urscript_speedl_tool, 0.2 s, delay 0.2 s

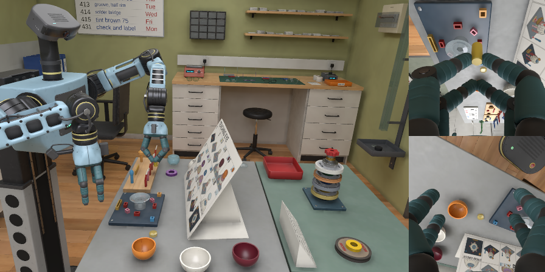R -288 427 736, 0 100 0, -43 0 90, 87, tips 19 -52 131, 19 52 131, -19 52 131, -19 -52 131. L -161 468 1024, -1 94 -35, 100 0 -3, 8, tips 19 12 130, 19 -12 130, -19 -5 128, -19 6 128. Base. Camera 638, 1 34 94, 100 -3 0

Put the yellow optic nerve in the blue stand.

speedl(in_tool([0.000, 0.000, 0.000, 0.00, 0.00, 0.00]), a=5) # right
rq_move(55) # right
set_thumb([0.000, 0.000, 0.000]) # right
set_index([0.000, 0.000, 0.000]) # right
set_middle([0.000, 0.000, 0.000]) # right
set_ring([0.000, 0.000, 0.000]) # right
speedl(in_tool([0.000, 0.000, 0.000, 0.00, 0.00, 0.00]), a=5) # left
rq_move(255) # left
set_thumb([0.000, 0.000, 0.000]) # left
set_index([0.000, 0.000, 0.000]) # left
set_middle([0.000, 0.000, 0.000]) # left
set_ring([0.000, 0.000, 0.000]) # left
set_base([0.132, -0.238, 0.19])
